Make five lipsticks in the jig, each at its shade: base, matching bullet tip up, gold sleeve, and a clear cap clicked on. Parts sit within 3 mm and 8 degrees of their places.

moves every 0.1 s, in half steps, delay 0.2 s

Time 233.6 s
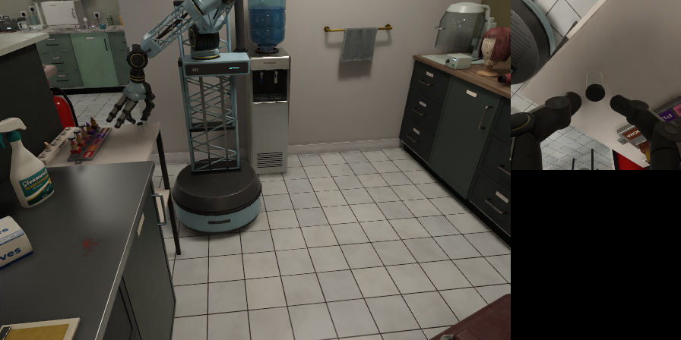C530 R368640612481598509437495422035t500470676i530624657m500528678r470625657e473509635

R498512500
R498522500
R498530500
R498530500t500502500m500498500
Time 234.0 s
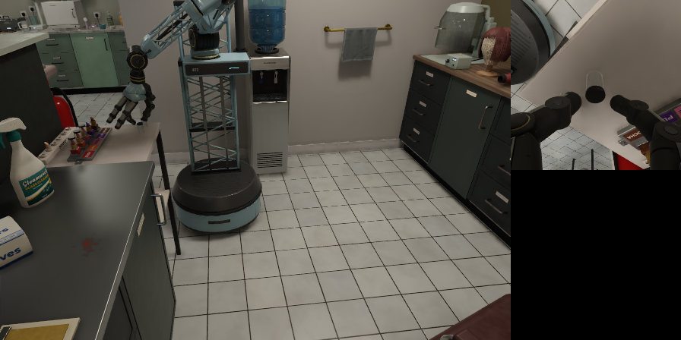C530 R367641612481598509437495422035t500470676i530624657m500528678r470625657e473510635

R500522500t500505500m500495500
R500510500
R500502500t500505500m500495500
Rt500505500m500495500
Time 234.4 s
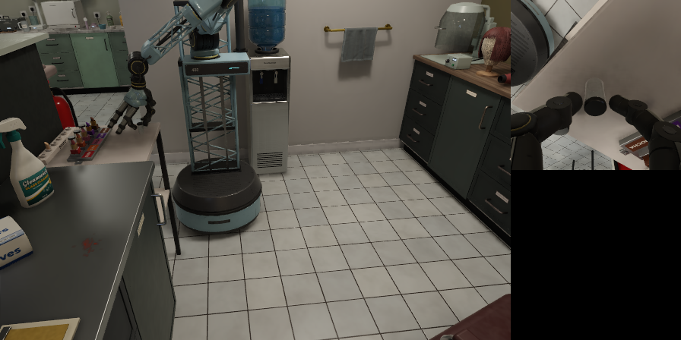C530 R367647612481598510437496422030t500472676i530624657m500526678r470625657e472513632

Rt500505500m500495500
Rt500505498i500499501m500492497r500499501
R498498500t500515494i500496504m500475489r500494505
R492486501t500524489i500493506m500462480r500493506
R482472502i500492506m500464482r500493506e490482505
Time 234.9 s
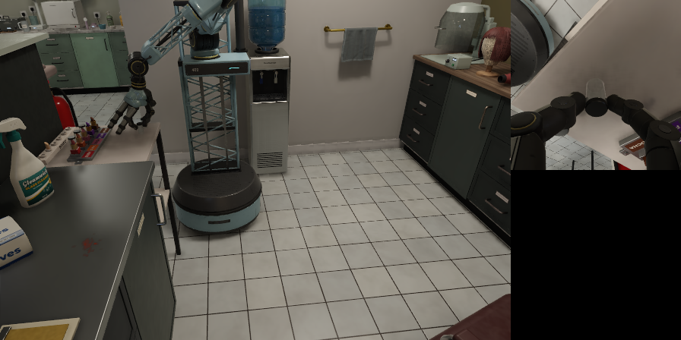C530 R367647612481598509437495422022t500476676i530624657m500522678r470624657e472513632

R456458502t500525489i500492506m500463481r500492506e472478500
R430450500t500525489i500492506m500462481r500492506e451482494
R408448502i500492505m500462480r500492506e437486488
R400450503i500492505r500492505e430488486
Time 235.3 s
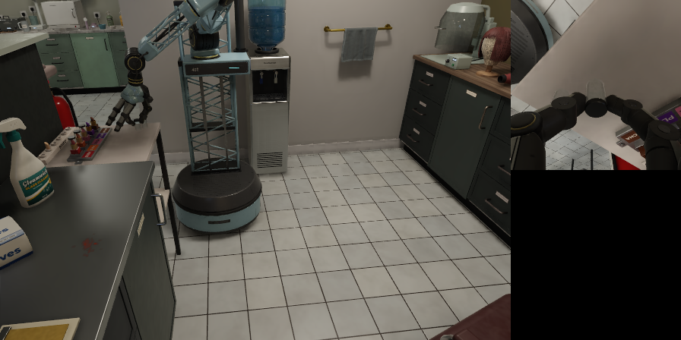C530 R361640612481598509437495422019t500478675i530615664m500520677r470615665e466510632

R396454503i500492505r500492505e424494485
R394458501i500492505e422498485
R394464501i500492505r500493504e418502485
R396468503i500491504m500462481e418504485
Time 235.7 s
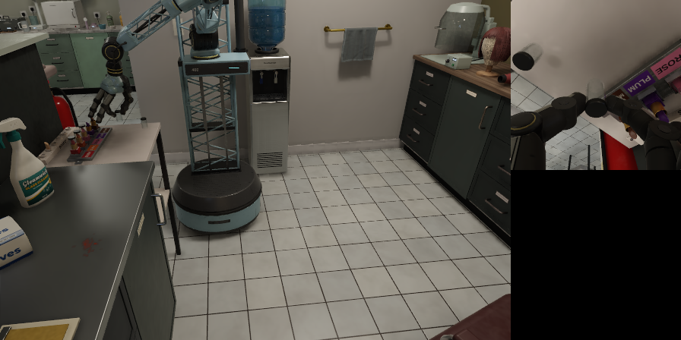C530 R343631613482598509437496422019t500478675i530607670m500520677r470607671e454508630

R408480502e427510486
R424490501i500495502r500497501e439512489
R452504500e457512492
R474510500r500497501
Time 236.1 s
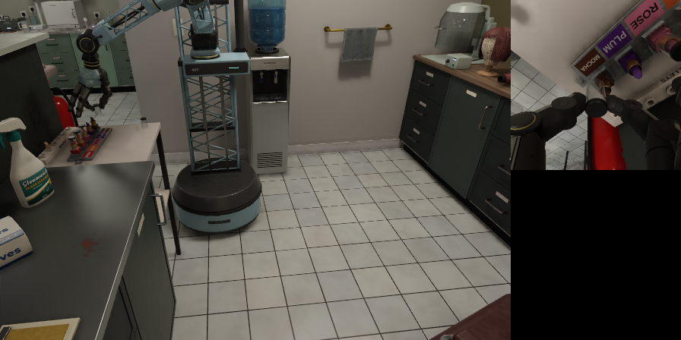C530 R321625613482598510437496422019t500478675i530597675m500520677r470601674e437509627

R492510501m500463481r500496501
hold
hold
hold
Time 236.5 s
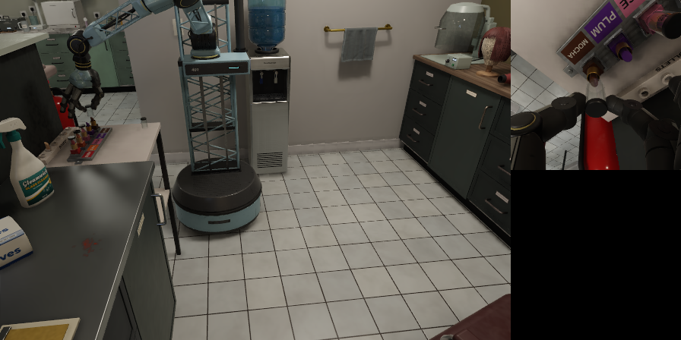C530 R314626613482598510437496422019t500478675i530595676m500520677r470597675e431511625

R502506500
R502512502
R502518502
R500518500
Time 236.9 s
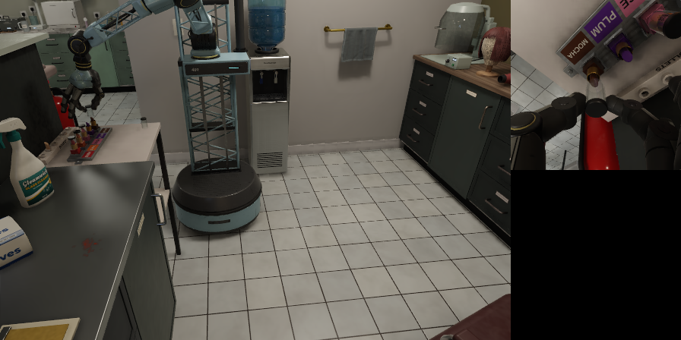C530 R314626613481598509437495422019t500478675i530595676m500520677r470594676e431511625

R500516500
R500512500
R500508500
R500506500
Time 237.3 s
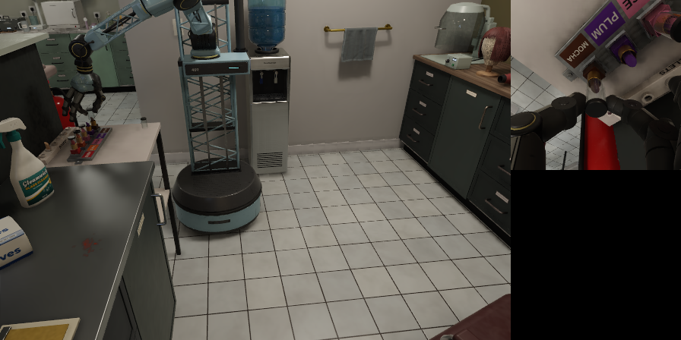C530 R314630613482598509437496422019t500478675i530595676m500520677r470594676e431513624

R500506500
R500508500
R500512500
R500518500502500500500
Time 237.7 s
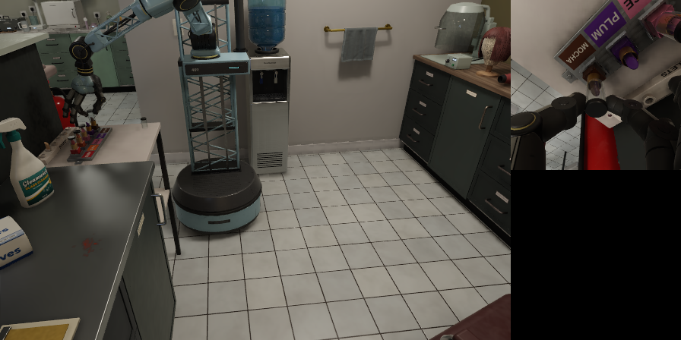C530 R314632614481598509437496422019t500478675i530595676m500520677r470594676e430514624

R500518500
R500518500
R500516500
R500516502
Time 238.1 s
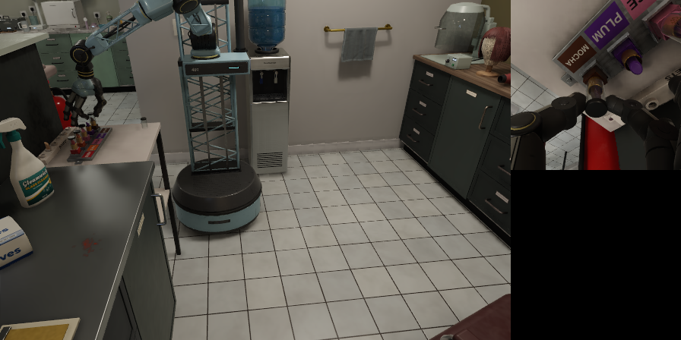C530 R314635614482598510437496422019t500478675i530595676m500520677r470594676e430517623

R502518500
R502524500t500525489m500462481
R502530500500500500500t500526488m500460479
R500536500t500526488m500459478e492510497
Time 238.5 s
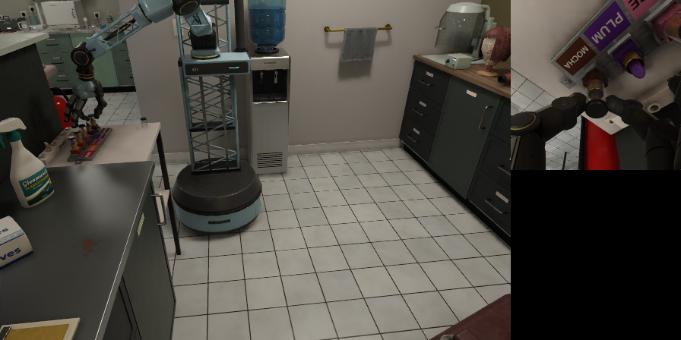C530 R314637614481598510437496422019t500478675i530595676m500521677r470594676e429518622

R502540500t500526488m500458478
R500542500t500526488
hold
hold
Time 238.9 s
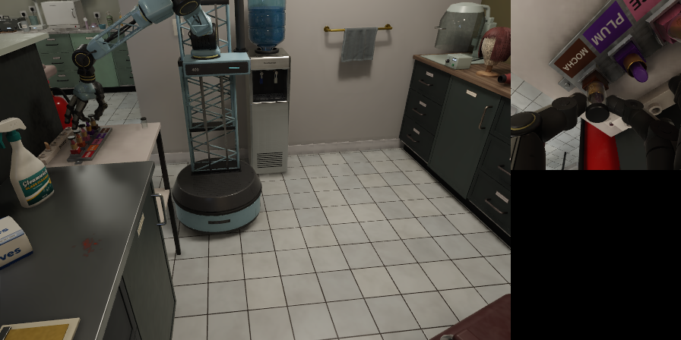C530 R314639614481598510437495422019t500479674i530595676m500521677r470594676e429518622

hold
R500518498t500514495m500477491
R500510498t500501500m500499500
R500506500t500499500m500500501
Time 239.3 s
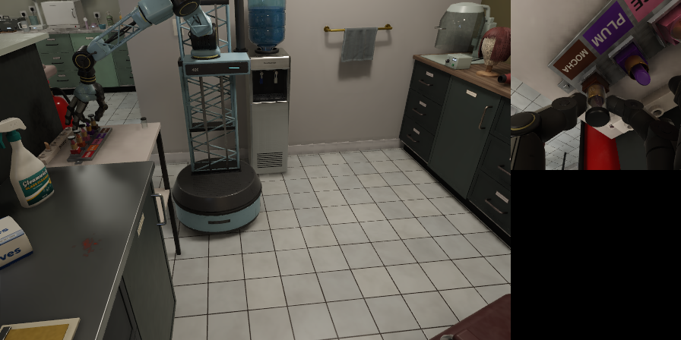C530 R314640614481598510437495422019t500479674i530595676m500521677r470594676e429519622

R500502500
R500500500m500499500
R500496500t500499500i500502499m500500499r500502499
R500496500t500495500i500504498m500504499r500504498
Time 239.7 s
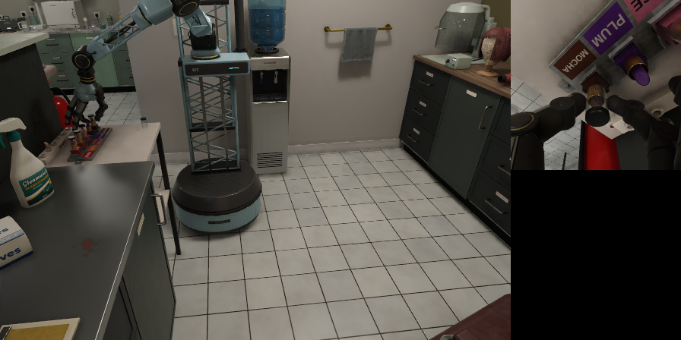C530 R314640614481598510437496422023t500477674i530595676m500523678r470594676e429519622

R500492500t500490501i500515492m500508500r500516492
R500478500t500489501i500517491m500509500r500520489
R500462502t500494501i500521487m500505501
R506452503i500516489r500514490
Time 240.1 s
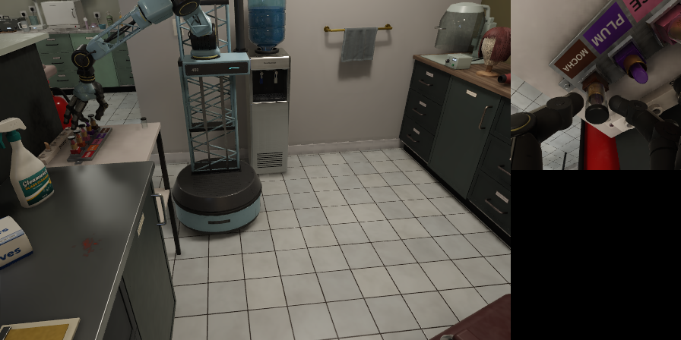C530 R314639613481598510437496422033t500471675i530603672m500528677r470604672e429518622

R516450505t500500501i500512490m500499501r500512491
R545464510m500499500e542464520
R574482520t500507499i500500499m500488497r500502498e562462525
R597498526t500501500i500502498m500498500r500502498e579468525
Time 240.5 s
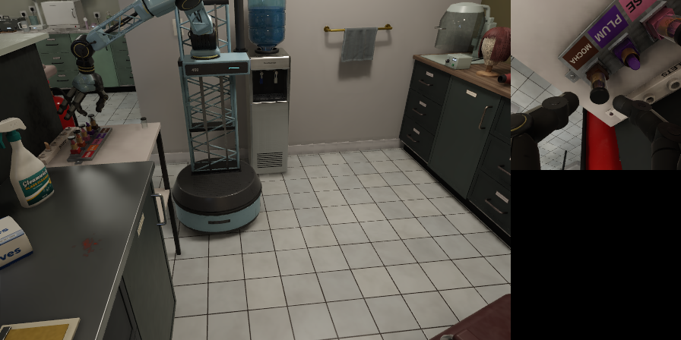C530 R317629614481598510437496422041t500467676i530622659m500531678r470622659e432513624

R607510527t500503499i500501499m500496499r500501499e585474527
R607520529t500500501i500502499m500503501
R607526529m500502501
R605530527
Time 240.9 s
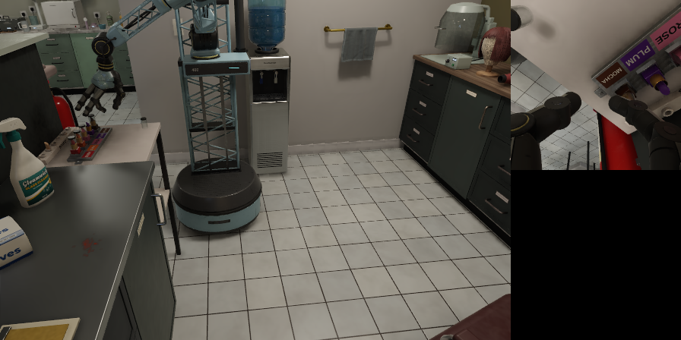C530 R340630620481598509437495422033t500470675i530624657m500526677r470625657e452505632

R601532525e569486530
R586532522500500498500e555488527
R570528520e544494520
R545524512e529500509
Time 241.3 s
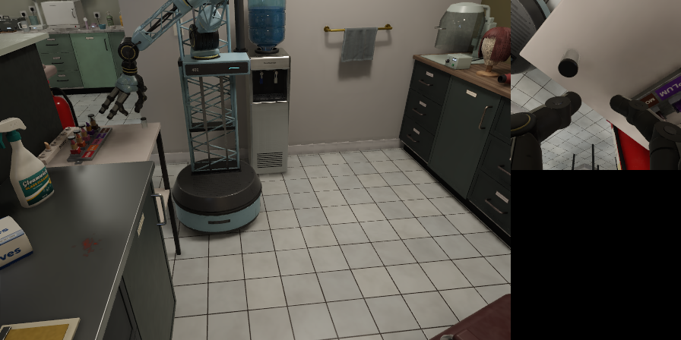C530 R359635625481598510437495422035t500470676i530625657m500528678r470625657e465503636

R527518506e514502503
R510510503e504502500
hold
hold
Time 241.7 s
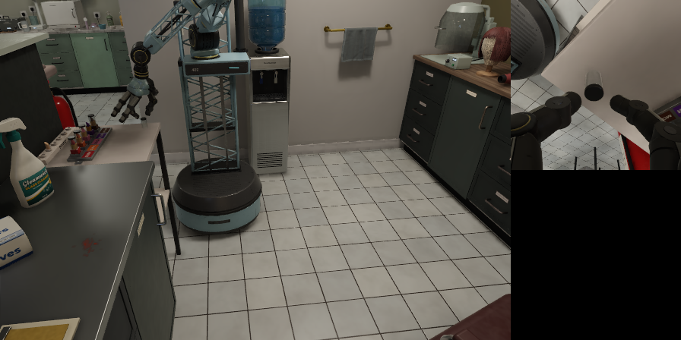C530 R367640627481598509437495422035t500470676i530624657m500528678r470625657e472503639

hold
R496512500
R494524503
R496532502
